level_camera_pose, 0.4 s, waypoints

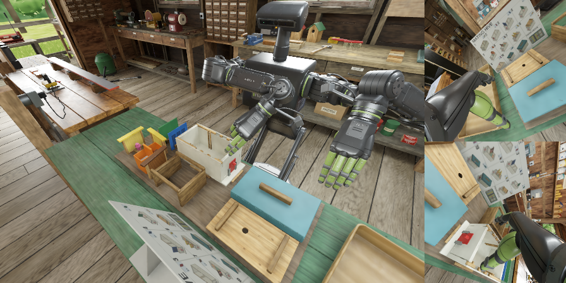R 77 446 534, -35 86 36, -64 6 -76, 96, tips 15 -12 123, 24 106 124, 6 106 125, -10 40 66, -22 40 59. L 301 394 356, 0 100 0, 64 0 77, 96, tips 15 12 123, 21 -106 124, 4 -106 125, -13 -107 122, -28 -104 102. Base. Camera 646, -3 63 77, 100 4 0
R519611383465586536436506424096t500500500i500500500m500500500r500500500l500500500 L575598339500600500564500577096t500500500i500500500m500500500r500500500l500500500 B500500500

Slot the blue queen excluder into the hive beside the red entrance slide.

R516607386464588533442507419070t500516501i500481501m501481500
